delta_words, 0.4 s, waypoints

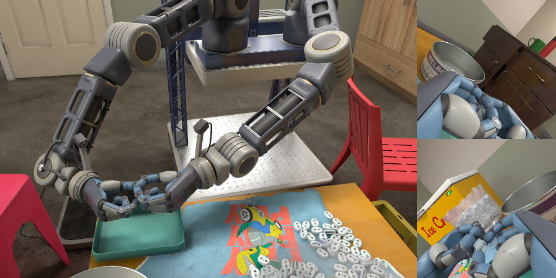R -127 418 464, 100 0 4, 4 0 -100, 9, tips 15 24 91, 15 53 93, 5 38 53, -9 36 47. L -137 399 462, -100 3 1, 1 -10 99, 0, tips 14 -31 91, 16 -43 92, 6 -37 62, -8 -34 55. Camera 520, 0 53 85, 100 1 0

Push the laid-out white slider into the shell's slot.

R close 9t500507497i502492495r500500500 L down 3 open 1t500496500i500502499m500500500r500500499
